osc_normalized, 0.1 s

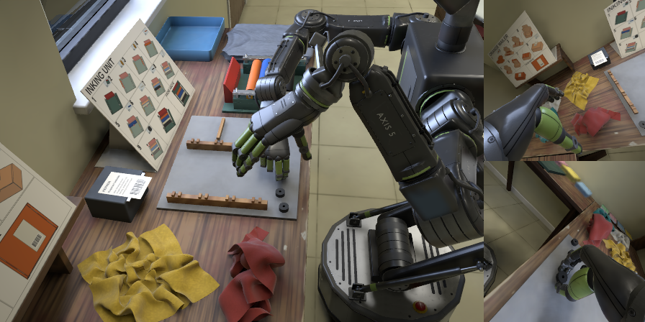R 409 165 26, 0 0 -100, -20 98 0, 20, tips 15 27 124, 23 62 126, 6 63 126, -10 40 66, -21 39 60. L 400 448 329, 1 0 -100, -97 -25 -1, 96, tips 15 12 123, 21 -106 124, 4 -106 125, -13 -107 122, -28 -104 102. Base. Camera 347 999 829, 14 -72 -67, -99 -15 -5

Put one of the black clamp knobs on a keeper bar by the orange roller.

[0.000, 0.000, 0.000, 0.000, 0.000, 0.000, 0.91, 0.000, -0.022, 0.001, 0.001, 0.023, 0.001, 0.000, -0.015, 0.001, 0.000, 0.000, 0.000, 0.000, 0.000, 0.000, 0.000, 0.000, 0.000, 0.000, 0.000, 0.000, -1.00, 0.000, 0.000, 0.000, 0.000, 0.000, 0.000, 0.000, 0.000, 0.000, 0.000, 0.000, 0.000, 0.000, 0.000, 0.000, 0.000, 0.000, 0.000]
